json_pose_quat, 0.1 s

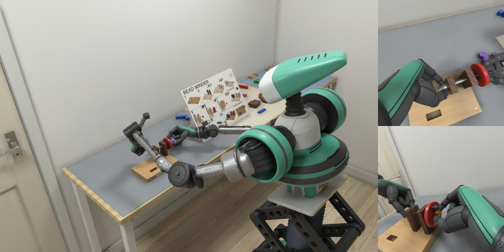R 656 128 879, 19 89 -42, 91 0 40, 4, tips 16 34 124, 16 62 125, 7 44 71, -10 41 63, -21 40 57. L 657 248 878, -30 -50 -81, -94 0 34, 3, tips 15 -34 124, 16 -58 126, 7 -45 63, -10 -43 55, -22 -42 51. Base. Camera -469 1009 1773, 65 -58 -50, -69 -72 -6
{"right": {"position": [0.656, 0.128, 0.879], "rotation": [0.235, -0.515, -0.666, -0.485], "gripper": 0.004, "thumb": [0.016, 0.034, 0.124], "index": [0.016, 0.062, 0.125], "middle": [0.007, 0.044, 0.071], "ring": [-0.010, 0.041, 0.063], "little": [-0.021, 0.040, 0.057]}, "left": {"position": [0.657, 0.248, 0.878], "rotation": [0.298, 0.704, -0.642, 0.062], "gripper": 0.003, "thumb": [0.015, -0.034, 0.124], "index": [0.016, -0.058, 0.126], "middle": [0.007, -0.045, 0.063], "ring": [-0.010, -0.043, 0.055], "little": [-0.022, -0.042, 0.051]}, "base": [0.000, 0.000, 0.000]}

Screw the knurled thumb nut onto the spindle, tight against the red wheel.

{"right": {"position": [0.657, 0.128, 0.879], "rotation": [0.227, -0.510, -0.667, -0.494], "gripper": 0.000, "thumb": [0.016, 0.043, 0.121], "index": [0.017, 0.053, 0.122], "middle": [0.007, 0.044, 0.068], "ring": [-0.010, 0.041, 0.060], "little": [-0.020, 0.040, 0.056]}, "left": {"rotation": [0.299, 0.703, -0.642, 0.062], "gripper": 0.000, "thumb": [0.016, -0.055, 0.116], "index": [0.020, -0.036, 0.117], "little": [-0.021, -0.042, 0.051]}}
